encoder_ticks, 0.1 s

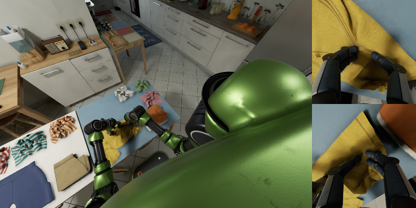R joints -18 -8 113 16 -68 155, 444 -69 840, 1 0 -100, -74 -67 -1, 9, tips 0 -15 146, 12 12 147, -12 12 146. L joints -13 1 104 34 -81 124, 480 67 839, 1 -1 -100, 33 -94 1, 31, tips 0 25 145, 12 -23 147, -12 -23 147. Torso joints 645. Base. Camera 88 -40 1637, 43 -31 -85, -58 -82 0
1838,1958,3334,2233,1275,3814,9,0,-15,146,12,12,147,-12,12,146,1901,2057,3228,2430,1122,3460,31,0,25,145,12,-23,147,-12,-23,147,645,0,0,2048

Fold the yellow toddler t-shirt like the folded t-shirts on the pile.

1832,1933,3355,2229,1277,3819,8,0,-13,145,12,12,146,-12,12,146,1902,2057,3222,2431,1124,3459,32,0,27,146,12,-23,147,-12,-23,147,645,0,0,2048
